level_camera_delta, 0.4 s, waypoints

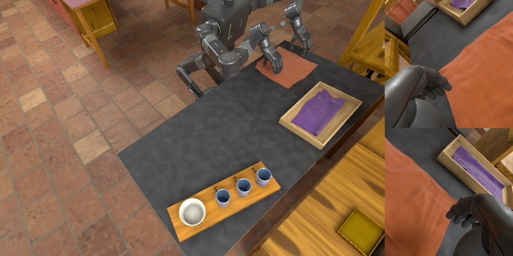R 366 829 977, 2 100 -2, 70 -3 -71, 70, tips 15 4 125, 21 89 125, 4 89 125, -13 90 122, -27 89 109. L 552 839 1127, 2 100 -3, -57 4 82, 70, tips 15 -4 124, 21 -90 125, 4 -89 125, -13 -90 122, -28 -91 108. Base. Camera 892, -9 81 58, 99 10 0

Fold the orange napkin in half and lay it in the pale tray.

R509545506500504500501t500500500i500500500m500500500r500500500l500500500 L498537498500500500501t500500500i500500500m500500500r500500500l500500500 B500500500
